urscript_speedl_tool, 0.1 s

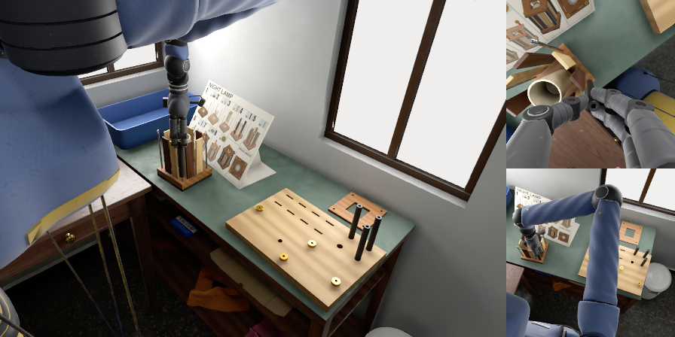R -218 646 1103, -2 100 -5, 7 -5 -100, 2, tips 0 -14 176, 15 9 177, -15 12 178. Camera 1611, 3 56 83, 100 -5 0

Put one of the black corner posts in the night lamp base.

speedl(in_tool([0.001, -0.004, 0.059, 0.00, 0.00, 0.00]), a=5)
rq_move(255)
set_thumb([0.000, 0.000, 0.000])
set_index([0.000, 0.000, 0.000])
set_middle([0.000, 0.000, 0.000])
